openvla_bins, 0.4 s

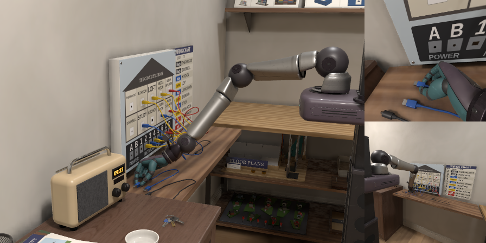R -164 235 1612, -38 83 -40, -84 -14 52, 3, tips 16 33 124, 16 60 125, 7 44 68, -10 40 60, -21 40 54. Base. Camera 624, 1 -97 -24

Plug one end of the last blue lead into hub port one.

128 120 126 128 132 129 0 129 134 126 129 122 126 128 128 126 128 129 127 128 129 128 128 128 128
